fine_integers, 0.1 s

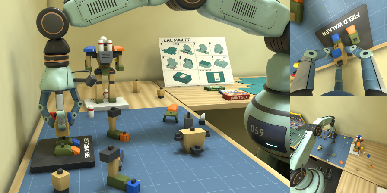R 643 -141 858, -1 1 -100, 95 32 -1, 32, tips 0 -23 146, 21 12 146, -21 12 146. Base. Camera 776 585 1099, -45 -86 -23, -89 46 0
64316,-14114,85836,-18201,-25417,-48,3154,0,-2267,14590,2131,1228,14606,-2067,1229,14564,0,0,0

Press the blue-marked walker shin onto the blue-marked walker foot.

64317,-14107,85227,-18194,-25426,-47,1657,0,-1123,14094,520,287,13865,-595,483,13941,16,17,0
